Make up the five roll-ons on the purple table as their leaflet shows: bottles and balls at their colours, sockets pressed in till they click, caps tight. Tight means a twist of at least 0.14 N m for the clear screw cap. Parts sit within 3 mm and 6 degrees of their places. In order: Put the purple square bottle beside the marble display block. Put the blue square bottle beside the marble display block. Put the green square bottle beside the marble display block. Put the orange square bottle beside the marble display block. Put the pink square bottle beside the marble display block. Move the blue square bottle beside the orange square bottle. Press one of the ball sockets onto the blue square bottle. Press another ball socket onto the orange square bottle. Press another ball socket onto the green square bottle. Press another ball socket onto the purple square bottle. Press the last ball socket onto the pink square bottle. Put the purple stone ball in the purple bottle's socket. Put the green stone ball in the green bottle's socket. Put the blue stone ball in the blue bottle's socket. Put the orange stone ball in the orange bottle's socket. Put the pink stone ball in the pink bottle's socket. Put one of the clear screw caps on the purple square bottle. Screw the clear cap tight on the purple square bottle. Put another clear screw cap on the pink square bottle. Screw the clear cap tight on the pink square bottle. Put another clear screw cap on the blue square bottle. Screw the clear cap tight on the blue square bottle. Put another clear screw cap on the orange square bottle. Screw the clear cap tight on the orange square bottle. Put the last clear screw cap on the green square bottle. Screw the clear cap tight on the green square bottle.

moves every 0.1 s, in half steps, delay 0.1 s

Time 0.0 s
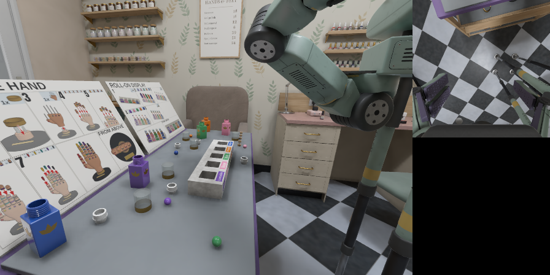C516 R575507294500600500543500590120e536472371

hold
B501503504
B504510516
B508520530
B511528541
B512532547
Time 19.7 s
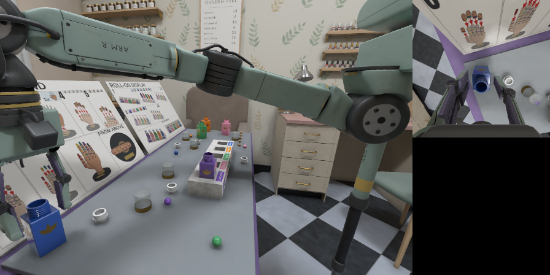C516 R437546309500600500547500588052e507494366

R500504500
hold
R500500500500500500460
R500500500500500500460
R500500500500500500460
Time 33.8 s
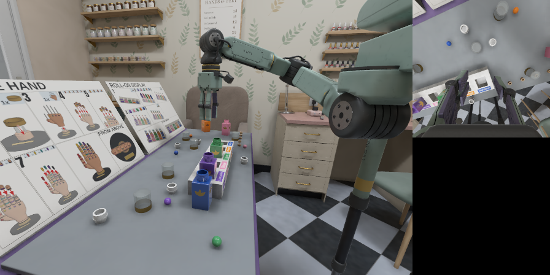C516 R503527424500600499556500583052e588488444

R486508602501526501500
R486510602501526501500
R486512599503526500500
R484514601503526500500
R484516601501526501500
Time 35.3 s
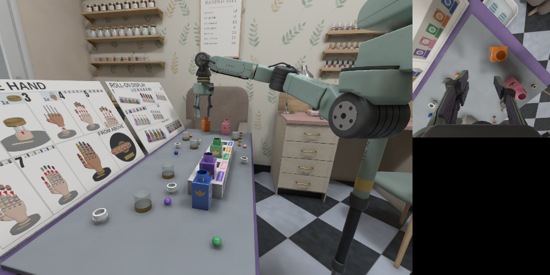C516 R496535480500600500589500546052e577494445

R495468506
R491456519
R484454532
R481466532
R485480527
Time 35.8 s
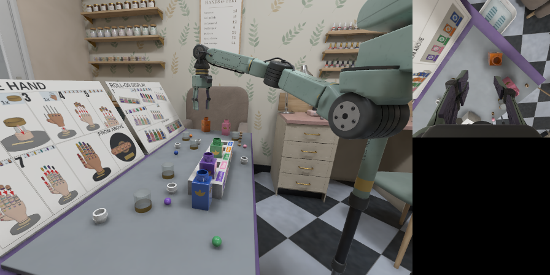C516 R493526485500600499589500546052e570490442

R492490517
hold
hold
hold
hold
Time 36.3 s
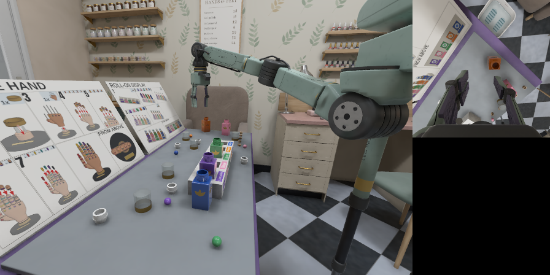C516 R492524487500600500589500546052e564489439

hold
R507496507
R516500518
R528528529500498500500
R532556536
R526556530
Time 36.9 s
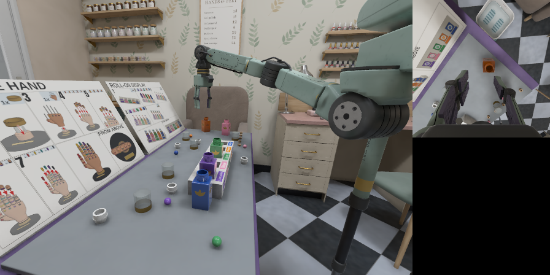C516 R496528492500600500588500547052e566490441

R516542518
R507522507
hold
hold
hold
R500500500
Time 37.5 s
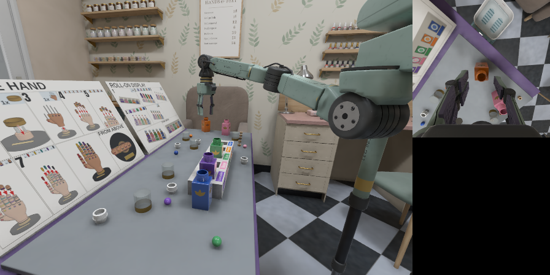C516 R499535495500600500588500547052e570494443

R500502500
R501514501500498500500
R501530501500496500500
R500546500
R500550500
R500544500
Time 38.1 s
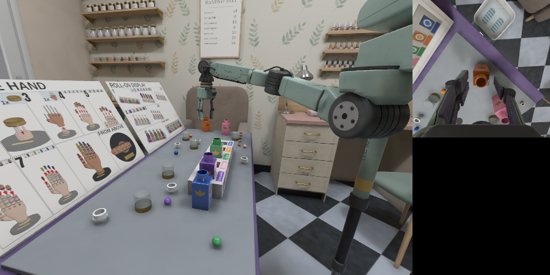C516 R499543496500600500587500548052e572497444

R500528500
R501514499
hold
hold
R499498501500500500460
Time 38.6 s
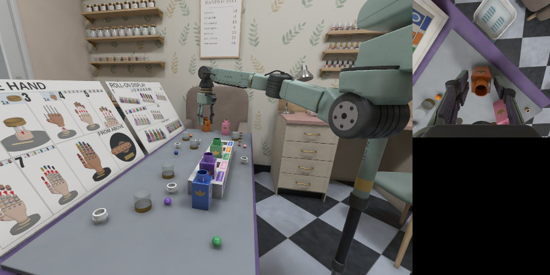C516 R500548495500600500588500548052e574501446

R499498501500500500460
R500500500500500500460
R500500500500500500460
R500500500500500500464
hold
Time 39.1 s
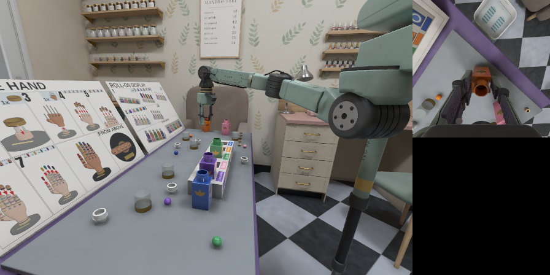C516 R499548496500600500588500548035e573501445

hold
hold
R501482493500502500500
R504464482500504500500
R507458449500510500500
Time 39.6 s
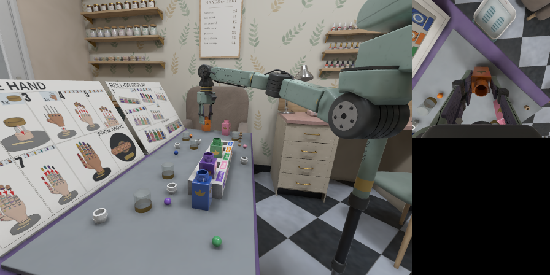C516 R500544494500600500588500547035e575499445

R510464416500518500500
R514472401500522500500
R514480395497522500500
R513484394496522499500e541478497
R514486392496522499500
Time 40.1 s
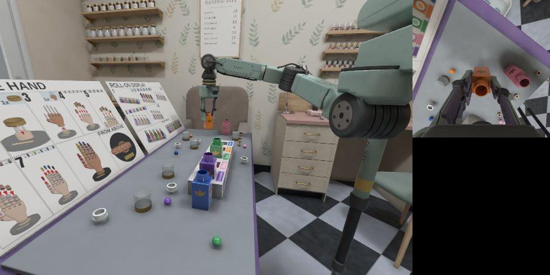C516 R503538471500600501595500531035e587494446

R514486392497522500500
R513488394497524500500
R513490394497524500500
R514492392497522500500
R514492392499522499500
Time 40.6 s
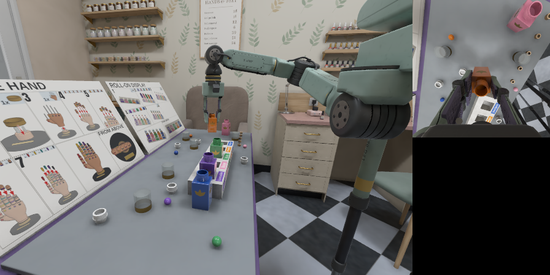C516 R506535441500600501599500510035e595488445

R513492394499524499500
R511494392497524500500
R513494394497522500500e489488495
R513496396497522500500e476500499
R513500399497522500500e474494498
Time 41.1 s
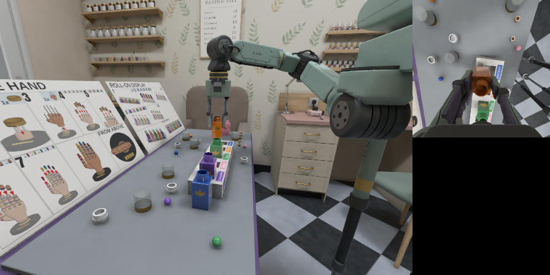C516 R510533412500600501599500488035e595482442

R509510429497514500500e480496498
R504516457499508499500e482512505
R501512482e486516506
hold
hold
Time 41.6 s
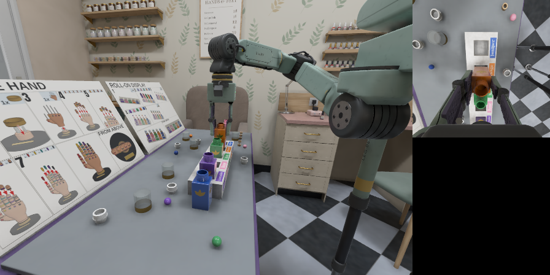C516 R512536398501600500598500479035e590483443

hold
hold
R499518499
R499538499
R499540499
R500530500
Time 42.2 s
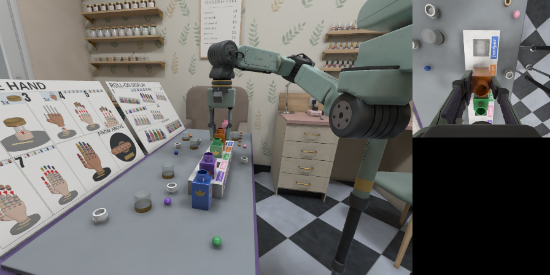C516 R512541398501600500598499479035e589485443

R500518500
hold
hold
R500500500500500500512
hold
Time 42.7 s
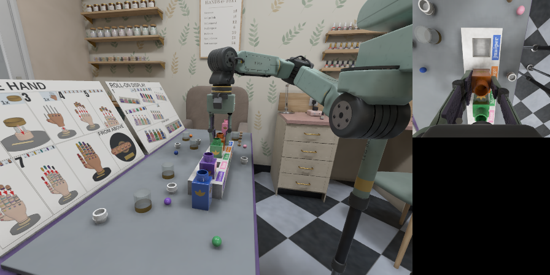C516 R512544398500600500598500479035e589487444

hold
hold
R500496500500500500505
R500478500
R502456504
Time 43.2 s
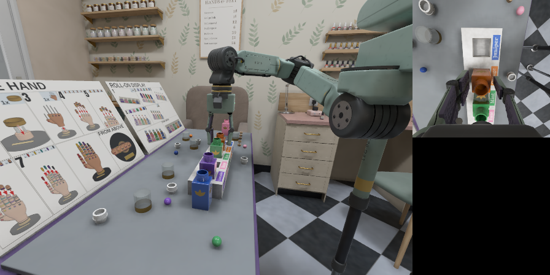C516 R512543398500600500598500479052e589487444

R505438527500502500500
R509434555500504500500
R514448582500506500500
R517470599500508500500
R517486607500508500500
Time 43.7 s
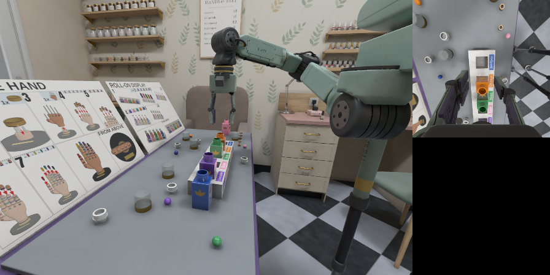C516 R514528415500600500597500474052e599484443

R517492607501506499500
R519498608501506499500
R519502608500508500500
R517506610501508501500
R517510610503506500500
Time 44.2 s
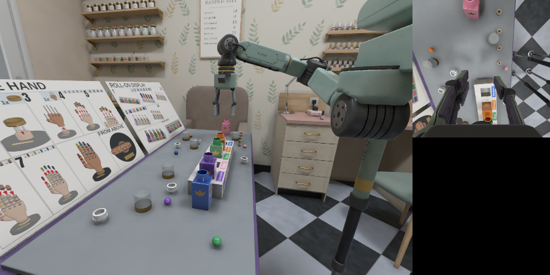C516 R519527441500600499595500469052e606489444

R517512610503506500500
R517516607503508500500
R519522606501508499500e500492497
R517526599501506499500e497482494
R511526573503504500500e496494499
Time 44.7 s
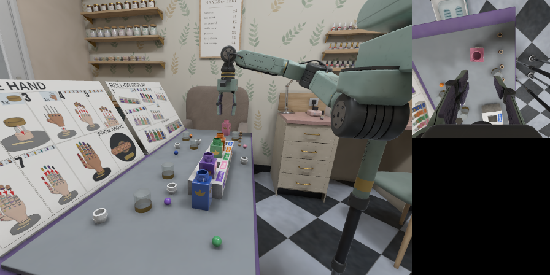C516 R525532473500600499593499462052e608490444

R506526547
R502516521503502500500
R500506506
hold
hold
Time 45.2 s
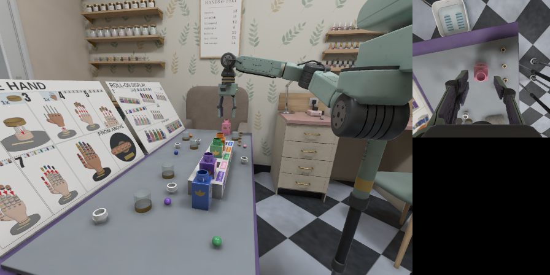C516 R526536480500600500592500461052e607491445

R499514501
R499530501
R499544501
R500550500
R500544500
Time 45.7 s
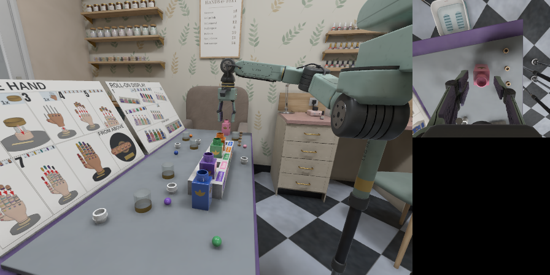C516 R525544480500600500592500461052e608495446

R500526500
R500512500
hold
hold
R500500500500500500460
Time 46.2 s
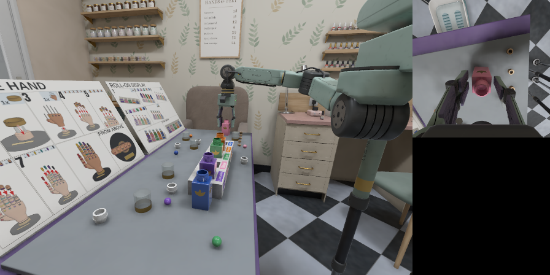C516 R525548480500600500592500461052e608497446

R500500500500500500460
R500500500500500500460
R500500500500500500460
R500500500500500500461
hold
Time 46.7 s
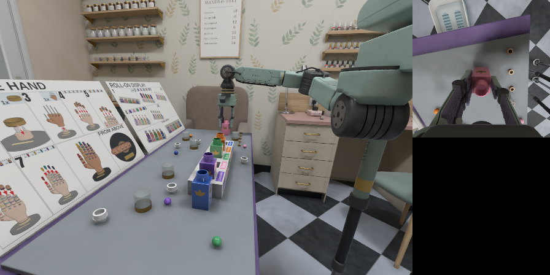C516 R525548480500600500592500461035e608497446

hold
hold
R500480497
R498460487
R493450458500498500500
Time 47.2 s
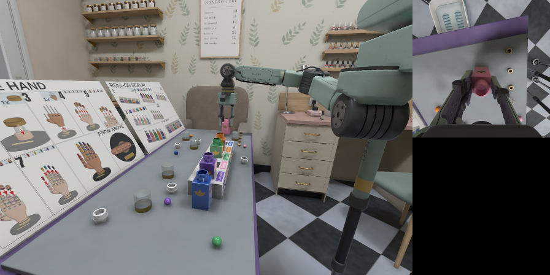C516 R525544479500600500592500461035e608495445

R488448428500496500500
R485452414500496500500
R485460408497496500500
R482464403497496500500
R482468403499496499500
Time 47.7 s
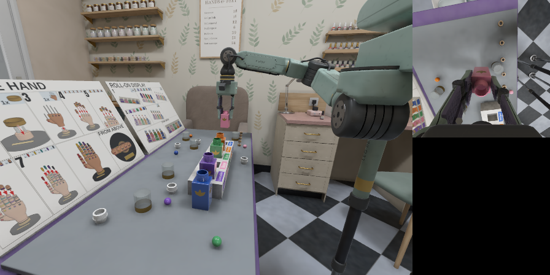C516 R522533458500600500593500464035e609489443

R483472401499494499500
R483474401
R482474400499496501500
R482476400497494500500
R482478397497494500500e462490500
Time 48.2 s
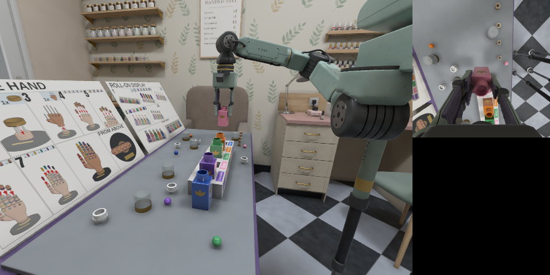C516 R516524428500600501595500469035e604481441

R482482400499496499500e453502506
R482484397500496500500e448494500
R482484400499494501500e450480491
R482486397497494500500e449470484
R482490397497496500500e435488491
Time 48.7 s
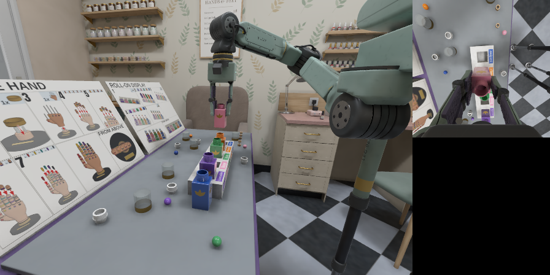C516 R511520403500600501596500473035e593478441

R482494400500496500500e423504494
R482498400500494500500e422500487
R482508397497494500500e412512485
R482520406497496500500e419512484
R487548430499496501500e442512486
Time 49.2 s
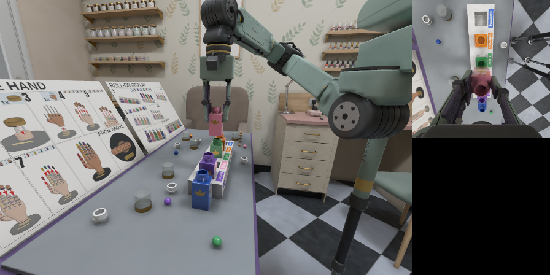C516 R506521373500600500597500477035e568477436

R493568458
R498566482
R498548496
R500526500
hold
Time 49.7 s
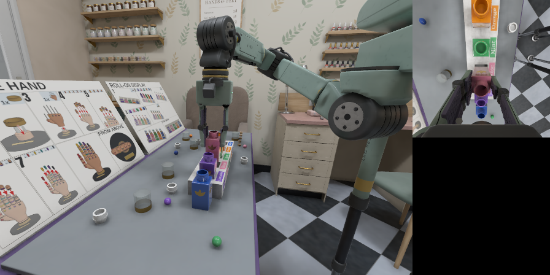C516 R505535367500600500598500478035e563481436

hold
hold
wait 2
R499518501
R499536501
R500540500
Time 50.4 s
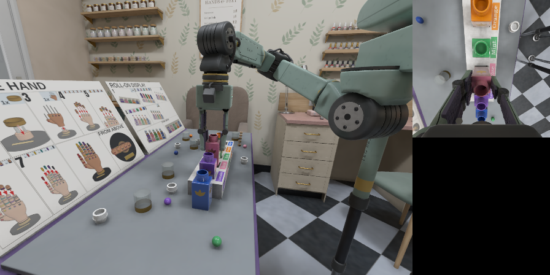C516 R505540367500600500598500478035e562483437

R500532500
R501520501
hold
hold
hold
R500500500501500499512
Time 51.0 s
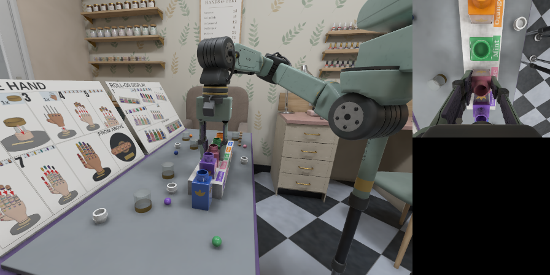C516 R505544367500600500598500478035e562485437

hold
R500500500500500500500
R500500500
R500496500500500500505
R501478499
